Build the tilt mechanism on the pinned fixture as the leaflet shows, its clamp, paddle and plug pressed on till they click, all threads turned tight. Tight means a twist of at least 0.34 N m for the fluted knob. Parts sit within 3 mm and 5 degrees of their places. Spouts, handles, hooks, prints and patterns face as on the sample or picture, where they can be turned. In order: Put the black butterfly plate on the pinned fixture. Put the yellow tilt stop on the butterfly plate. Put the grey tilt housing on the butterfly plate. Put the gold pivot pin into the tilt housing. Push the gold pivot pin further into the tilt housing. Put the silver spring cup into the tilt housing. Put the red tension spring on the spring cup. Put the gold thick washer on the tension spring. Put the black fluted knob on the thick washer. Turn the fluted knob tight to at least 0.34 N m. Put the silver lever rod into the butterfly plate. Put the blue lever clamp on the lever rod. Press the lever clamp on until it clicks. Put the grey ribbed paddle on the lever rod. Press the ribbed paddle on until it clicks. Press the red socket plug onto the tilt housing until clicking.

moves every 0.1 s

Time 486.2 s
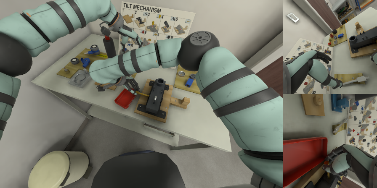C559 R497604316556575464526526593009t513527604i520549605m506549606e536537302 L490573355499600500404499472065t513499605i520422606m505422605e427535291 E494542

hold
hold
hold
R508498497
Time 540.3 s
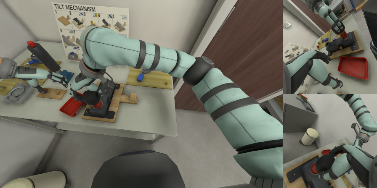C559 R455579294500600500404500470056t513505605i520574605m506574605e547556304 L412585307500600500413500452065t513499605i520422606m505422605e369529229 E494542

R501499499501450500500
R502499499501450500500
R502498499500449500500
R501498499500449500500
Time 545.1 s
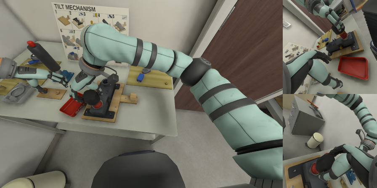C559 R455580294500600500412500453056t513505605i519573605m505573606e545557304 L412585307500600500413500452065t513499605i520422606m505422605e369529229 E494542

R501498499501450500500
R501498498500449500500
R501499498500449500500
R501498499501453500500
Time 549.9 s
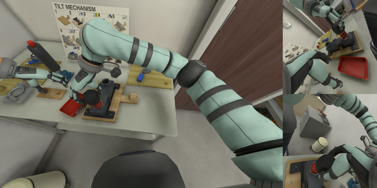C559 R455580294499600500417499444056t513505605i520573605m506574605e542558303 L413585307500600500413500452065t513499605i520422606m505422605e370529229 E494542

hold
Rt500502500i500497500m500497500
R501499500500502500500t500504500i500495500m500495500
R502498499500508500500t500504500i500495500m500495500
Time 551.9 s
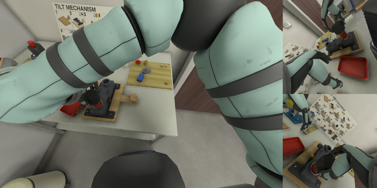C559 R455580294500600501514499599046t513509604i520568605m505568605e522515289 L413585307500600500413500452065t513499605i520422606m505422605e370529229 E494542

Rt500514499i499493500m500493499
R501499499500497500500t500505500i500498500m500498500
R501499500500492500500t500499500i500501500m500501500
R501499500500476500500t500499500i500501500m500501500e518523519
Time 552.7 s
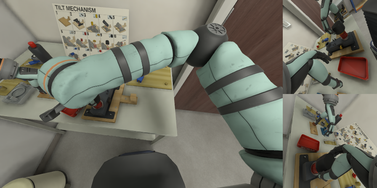C558 R455581294501600500436500577055t513505605i520572605m505573606e538534302 L412586307500600500413500452065t513499605i520422606m505422605e369530229 E494542

R501498499500451501500i500502500
R501498499500451500500t499500500e523542506
R501498499500452500500
R501499499500452501500t499501500
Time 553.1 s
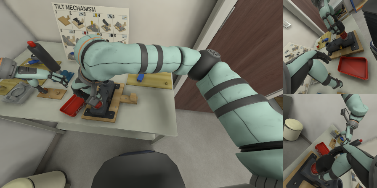C559 R455580294501600500401501513057t513504605i520574605m506573606e548550305 L412585307500600500413500452065t513499605i520422606m505422605e369529229 E494542

R501499499500451501500t500501500
R501499499501451500500e485518495
R502498500501454500500
R501498499500471501500
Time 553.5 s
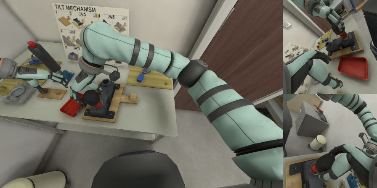C558 R455580294499600500415500447056t513505605i520574605m506573606e543558303 L412585307500600500413500452065t513499605i520422606m505422605e370529229 E494542

hold
R502499499
hold
hold
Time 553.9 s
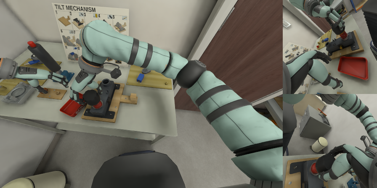C558 R455580294499600500417499444056t513505605i520574605m506573606e542558303 L412585307500600500413500452065t513499605i520422606m505422605e370529229 E494542

hold
R501498499500502500500t500505500i500496500m500495500
R501498499500508500500
R501499499500525499500i500495500m500495500
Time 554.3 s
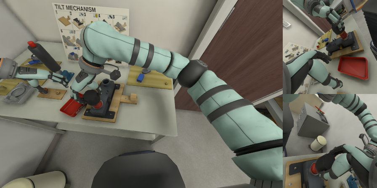C558 R455580294500600500411500454049t512508605i520570605m506570606e543558303 L413586307500600500413500452065t513499605i520422606m505422605e370529229 E494542

R502499499500540500500t500501500i500500499m500499500
R502499499500547501500t501508500i500497500m499496499e515487504
R501499499500549500500t501517498i499492500m499492498
R501499499500549500500t502522496i499489499m499489497
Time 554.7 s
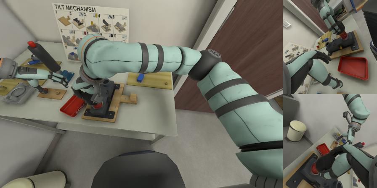C558 R455581294500600500403500524046t513511605i520569605m505569605e549551305 L412585307500600500413500452065t513499605i520422606m505422605e369529229 E494542

R501498499500549501500m500489498e487471499
R501498499500549501500t501522496i499488499m500487498
R501498499500549500500
R501498499500549500500
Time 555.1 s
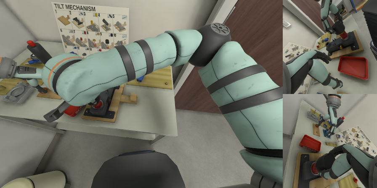C559 R455580294501600501445500584045t513511605i521569605m506569605e540534302 L412585307500600500413500452065t513499605i520422606m505422605e370529229 E494542

R501499499500549501500t500520497i499489499m500488498
R501499499500549501500t500519497i499490499m500490498
R501499499500545501500t500517497i499491499e463473473
R501498499500528501500t500516498i498492499m499491498
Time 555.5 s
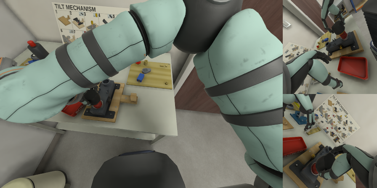C558 R455580294500600501510499599046t512510604i521568605m506569605e524518292 L413585307500600500413500452065t513499605i520422606m505422605e370529229 E494542

R501498499500510500500t501515498
Ri499493499
Rt501517497i499492499
Rt501514499i499494500m500493499
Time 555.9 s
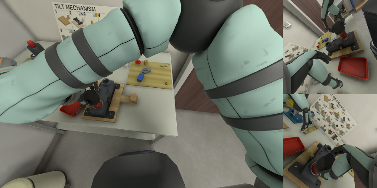C559 R455580294500600501514499599046t513510604i520568605m505568605e521516289 L413585307500600500413500452065t513499605i520422606m505422605e370529229 E494542

R501499499500497501500t500505500i500498500m500498500
R501499499500492500500t500499500i500501500m500501500e508511509
R501499499500476500500t500499500i500501500m500501500
R501499500500461500500t499498500i500502500m500502500
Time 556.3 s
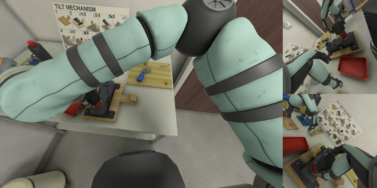C559 R455580294500600500488500599049t513508605i520570605m505570606e526521294 L413585307500600500413500452065t513499605i520422606m505422605e370529229 E494542

R501499500500454500500t500498500i500502500m500502500
R501498499500452500500t499496500i500503500m500504500
R501498499500453501500m500503500
R501499499500453501500
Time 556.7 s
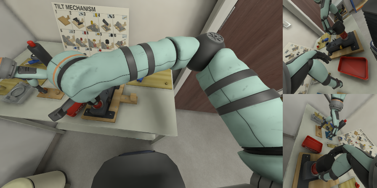C559 R455580294500600500425500567056t512504605i520573605m505573606e541539303 L413585307500600500413500452065t513499605i520422606m505422605e370529229 E494542

R501499499501452500500t500500499e524543505
R501498500501452500500t500501500
R501498499500453500500
R501499499500453500500e498524497
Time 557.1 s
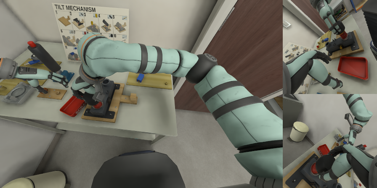C558 R455580294501600501400501500056t512505605i520573605m505574606e548554305 L412585307500600500413500452065t513499605i520422606m505422605e369529229 E494542

R501499500500453501500
R502499499500455501500
R502498499500472500500
R501498499501491500500
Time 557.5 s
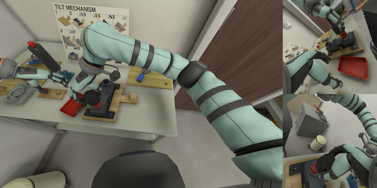C558 R455580294500600500413500450056t512505605i520573605m505574606e543559303 L412586307500600500413500452065t513499605i520422606m505422605e370529229 E494542

R501498499501499500500
hold
Rt500502500i500497500m500497500
R501499499500502500500t500504500i500495500m500495500
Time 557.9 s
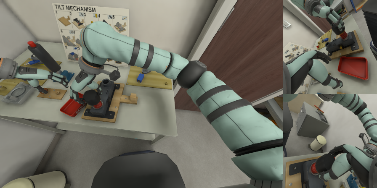C558 R455580294500600500413500450053t512506605i520572605m505572606e543559303 L412585307500600500413500452065t513499605i520422606m505422605e370529229 E494542

R501499499500508500500m500495500
R502499499500524500500t500504500i500496500m500495500
R502499499500539500500t501500500i500499500m500499500e515494504
R501498499500545500500t502508500i499496500m500496499
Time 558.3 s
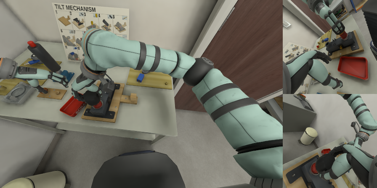C559 R455580294500600500400500491049t512508605i521569605m505569606e547557304 L412585307500600500413500452065t513499605i520422606m505422605e370529229 E494542

R501498499500547501500t502516498i499492499m500492498e504480503
R501499498500548501500t502522496i499489498m500489497
R501499498500547500500
R501498498500547500500t503522496i499487498m500488497
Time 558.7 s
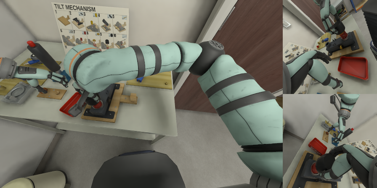C559 R455580294500600500420500560045t512510604i521568605m505568605e546544304 L412585307500600500413500452065t513499605i520422606m505422605e369529229 E494542

R501498498500548500500t503521497m500488498e471465491
R501498498500548500500t503520497i498488499m500489498
R500498498500548500500t503518497i498490499m500490498
R501499498500548500500t503516498i498491499m500491498
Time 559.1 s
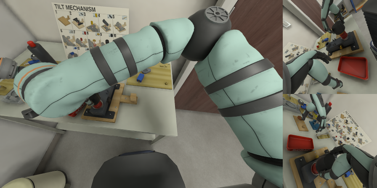C559 R455581294499600500481500598045t511510604i520568605m505568605e531527298 L412585307500600500413500452065t513499605i520422606m505422605e370529229 E494542

R501499499500544500500t503514498i499492499m500492498
R501498499500527500500t503514499m500492499
Rm500493499
R501498498500502499500t503516498
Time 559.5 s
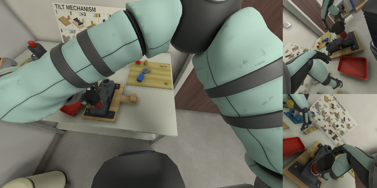C558 R455580294499600501514500599046t512509605i520568605m505567605e522517290 L413585307500600500413500452065t513499605i520422606m505422605e370529229 E494542

Rt503518497i499491499m500492498
Rt502519497i499490499m500491498
hold
Rt502518498
R501499499500498500500t501509499i499495499m500495499
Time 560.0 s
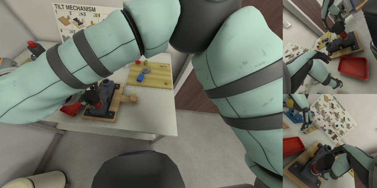C559 R455580294500600501514499599045t513510604i520568605m505568605e521516290 L413585307500600500413500452065t513499605i520422606m505422605e370529229 E494542

R500499500500496500500t501500500i499500500m500499500
R500498500500485500500t500499500i500501500m500501500
R500499499500468500500t500499500i500502500m500502500e526529524
R501499499500457500500t500499500i501502500m500502500
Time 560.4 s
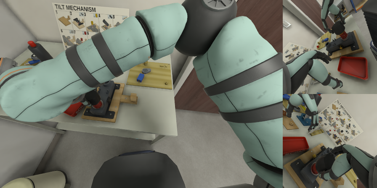C558 R455581295500600501488500599049t512508604i520570605m505569605e527523295 L413585307500600500413500452065t513499605i520422606m505422605e370530229 E494542

R501498500500453501500t500498500i500503500m500503500
R501499499500452501500t500497500i500503500m501504500
R501499499500453500500t500497500
R501499499500453500500m500502500
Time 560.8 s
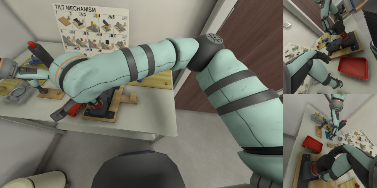C558 R455581294500600500425500566055t512505604i520573605m505573605e543542304 L412586307500600500413500452065t513499605i520422606m505422605e370529229 E494542

R501499499500453500500t500499500e519539504
R501499499500453500500t500501500
R501499499500452500500t500501500
R501498499500452500500
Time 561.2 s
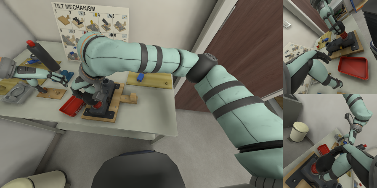C559 R455580294500600500400500500056t512505604i520573605m505574605e548554304 L412585307500600500413500452065t513499605i520422606m505422605e369529228 E494542

R501498499501453500500e484515495
R501498499501463501500
R501499499500482501500
hold
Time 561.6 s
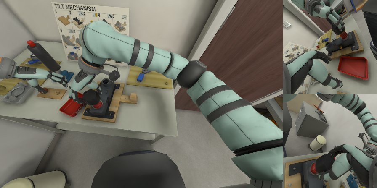C559 R455580294499600500413499450056t512505604i520573605m505574605e543559303 L413585307500600500413500452065t513499605i520422606m505422605e370529229 E494542

R502499499
hold
R501499499500502500500t500505500i500494500m500495500
R501498499500504500500
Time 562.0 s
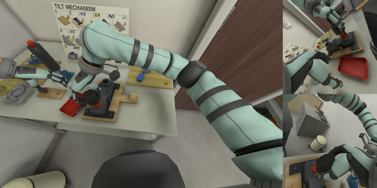C559 R455580294499600500413499451054t513506604i520572605m505573605e543559303 L412585307500600500413500452065t513499605i520422606m505422605e370529229 E494542

R501498499501515500500t500505500i500495500m500495500
R501499499500532500500t500501500i500499500m501500500
R502499499500543500500t501509500i499496500m500497499
R502499499500547500500t502518498i499492499m500493498e508482503
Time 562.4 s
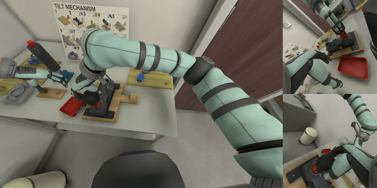C559 R455580294500600501400500492048t512509604i520569605m506570605e548555304 L413585307500600500413500452065t513499605i520422606m505422605e370529229 E494542

R501498499500547501500t502522497i499488499m499489498
R501498499500547501500
R501499499499548500500t502522496i498487499m500488498
R501499499499548500500
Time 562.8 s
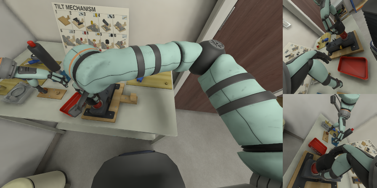C559 R455581294500600501420500560045t513511605i521568605m505569605e544542304 L412585307500600500413500452065t513499605i520422606m505422605e370529229 E494542

R501499499500548501500
R501499499500547501500
R501499499500547500500
R501499499500548500500e461466472
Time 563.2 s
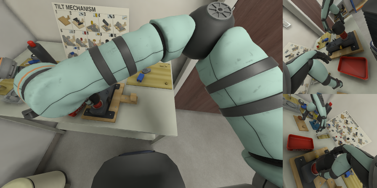C559 R455581294500600500480500598045t513510605i520568605m505568605e529523296 L413585307500600500413500452065t513499605i520422606m505422605e370529229 E494542

R501499499500537501500t501520496i499489498m500491498e471483479
R501498499500517501500t500519497
Rt501518497i499490499m500492498
R501499499500500500500i499491499
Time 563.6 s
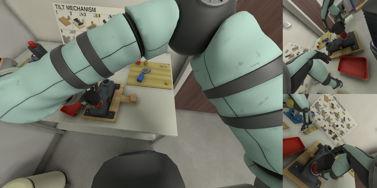C558 R455581294500600501514499599045t512510604i521568605m505568605e522518291 L413586307500600500412500452065t513499605i520422606m505422605e370530229 E494542

Rt501517498m500493499
hold
R501498499500499500500t501509500i499496500m500496500
R501498499500496500500t501500500i500499500m500499500
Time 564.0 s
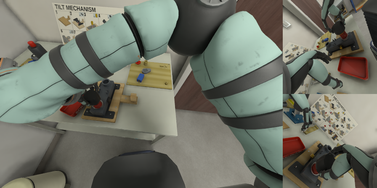C558 R455581294500600501513499599046t512509605i521568605m505568605e521518290 L413585307500600500413500452065t513499605i520422606m505422605e370529229 E494542

R501499499500483500500t500499500i500501500m500501500
R501499499500463500500t500499500i500502500m500502500e530536527
R501499499500451500500t500498500i500502500m500502500
R501499500500447501500t500497500i500502500m500502500
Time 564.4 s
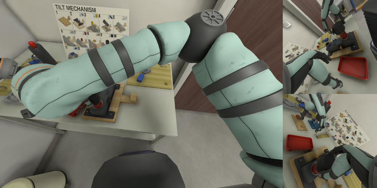C558 R455581294501600500465500594050t513507605i520570605m505571605e532531300 L413586307500600500413500452065t513499605i520422606m505422605e370530229 E494542

R501498499500446501500t499496500i500503500m500503500
R501498499500445500500
R501499499500445500500t500499500
R501499499500446501500t500501500e514538500
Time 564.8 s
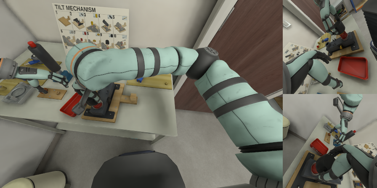C558 R455581294501600500407501537056t512504605i521573605m505573605e546551305 L412586307500600500413500452065t513499605i520422606m505422605e369529229 E494542

R501498500500446501500
R501499500500446501500
R501499499500458501500
R501498499500480501500
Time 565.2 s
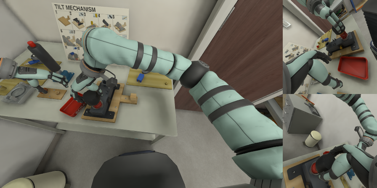C559 R455581294500600500407500463056t513505605i521573605m505573605e545559303 L412585307500600500413500452065t513499605i520422606m505422605e370529229 E494542

hold
hold
hold
R502499499501503500500t500504500i499495500m500495500
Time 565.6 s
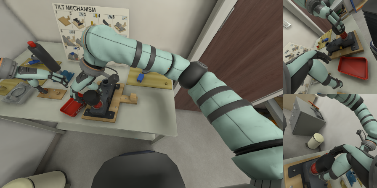C558 R455581294499600500409499459056t513505605i521573605m505573605e544559303 L412585307500600500413500452065t513499605i520422606m505422605e370529229 E494542

R501499499501508500500
R501499499500526500500t500504500i500495500m500495500e508497502
R502498499500545500500t500499500i501500500m500499500
R502498499500553500500t501508500i500496500m500496499e505479504
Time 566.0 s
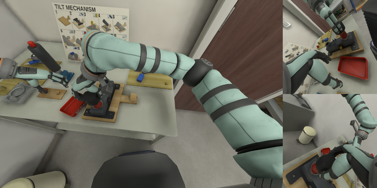C559 R455581294500600501400500497049t512507605i521569605m505569606e548556304 L412585307500600500413500452065t513499605i520422606m505422605e370529229 E494542

R501499498500554500500t501516498i499492499m500492498
R501499499500554501500t502522497i498489499m500489498
R501498499500554501500m500489498
R501498499500554500500t502522496i499487498m500487497
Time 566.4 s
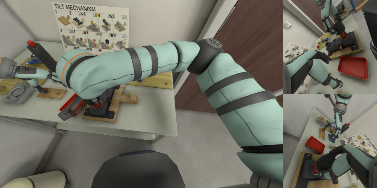C559 R455581294500600500431500572046t513510605i520569605m505569605e541540304 L412585307500600500413500452065t513499605i520422606m505422605e370529229 E494542

R501498499500554500500
R501498499500555500500t501522496
R501498499500551501500
R501498499501531501500e476480480
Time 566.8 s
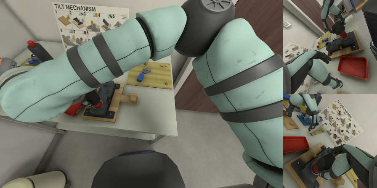C559 R455581294500600500505500600045t512510605i521567605m506568605e524519292 L413585307500600500413500452065t513499605i520422606m505422605e370529229 E494542

Rt501520497i498490499m499489498
R502498499500502500500t502518497
Rt502517497i498491499m499490498
Rm500491498
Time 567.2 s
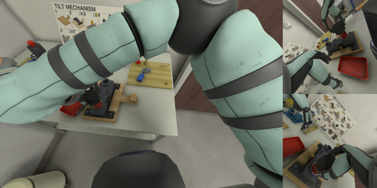C559 R455581294500600501515499599045t513509605i521567605m505568605e521517290 L413585307500600500412500452065t513499605i520422606m505422605e370529229 E494542

Rt500513499i499494500m500494499
R501498499500497500500t500504500i500498500m500498500
R501498500500491500500t500499500i501500500m500501500
R501498499500473501500t500499500i500501500
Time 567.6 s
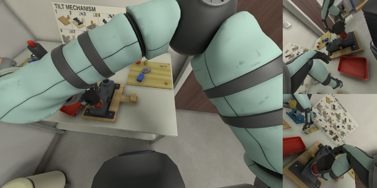C559 R455581294500600500508499600048t513508605i521568605m505568606e523519291 L413585307500600500413500452065t513499605i520422606m505422605e370529229 E494542

R501499499500455500500t500499500i500502500m500502500e535544530
R501499499500448500500t500498500i500502500m500502500
R501498499500446501500t500496500i500504500m500504500
R501498499500446501500i500503500m500503500
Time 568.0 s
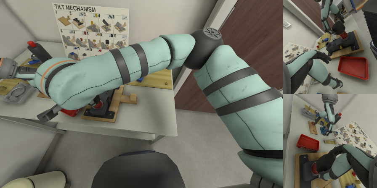C559 R455581294500600500438500578053t513506605i521571605m505572606e539539303 L413585307500600500413500452065t513499605i520422606m505422605e370529229 E494542

R501499499500446500500t500498500i500502500
R500499499500446500500t499500500
R500499499500446501500t500501500i499501500e508533499
R501499500500446501500
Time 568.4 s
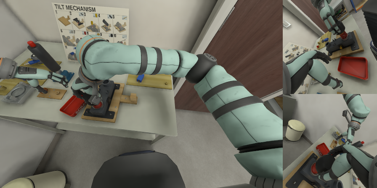C559 R454581294500600500400500507056t513504605i521573605m505573605e548555304 L412585307500600500413500452065t513499605i520422606m505422605e369529229 E494542

R502499500500449500500t500501500
R501498499500469501500
R501498498500489501500
hold
